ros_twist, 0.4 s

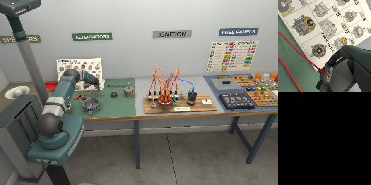R 20 773 924, 19 23 -95, -31 94 17, 0, tips 17 36 106, 19 55 108, 7 44 62. Base. Camera 607 -596 1895, -13 80 -58, 99 14 -2

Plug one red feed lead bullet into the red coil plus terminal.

twist: {linear: {x: -0.026, y: -0.030, z: 0.208}, angular: {x: 0.74, y: -0.48, z: 0.40}}
gripper: {position: 0.000}
thumb: {thumb_x: 0.002, thumb_y: 0.013, thumb_z: -0.010}
index: {index_x: 0.002, index_y: -0.013, index_z: -0.010}
middle: {middle_x: 0.000, middle_y: 0.000, middle_z: 0.000}
cmd_vel: {linear: {x: 0.000, y: 0.000}, angular: {z: 0.000}}
